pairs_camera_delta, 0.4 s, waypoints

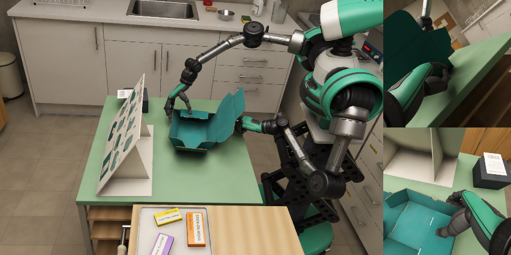R -53 -62 1422, 22 96 16, -96 18 21, 78, tips 15 0 125, 21 94 125, 4 94 125, -13 95 121, -27 96 107. L 203 20 1452, -57 52 64, 73 67 12, 0, tips 33 -78 94, 29 -110 122, 5 -41 64, -10 -37 59, -22 -37 54. Base. Camera 1683, 9 -80 -60

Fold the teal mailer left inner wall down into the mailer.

R: position x=-1 y=+2 z=+3 rotation rx=+0.1 ry=-0.2 rz=+0.3 grip=-16 thumb thumb_x=-1 thumb_y=+7 thumb_z=+0 index index_x=+0 index_y=+0 index_z=+0 middle middle_x=+0 middle_y=-1 middle_z=+0 ring ring_x=+0 ring_y=+0 ring_z=+0 little little_x=+0 little_y=+0 little_z=+0 | L: position x=-38 y=-30 z=+67 rotation rx=+3.3 ry=-18.9 rz=-7.2 thumb thumb_x=+0 thumb_y=+0 thumb_z=+0 index index_x=+0 index_y=+1 index_z=+0 middle middle_x=+0 middle_y=+0 middle_z=+0 ring ring_x=+0 ring_y=+0 ring_z=+0 little little_x=+0 little_y=+0 little_z=+0 | base forward=+0 left=+0 turn_left=+0.0
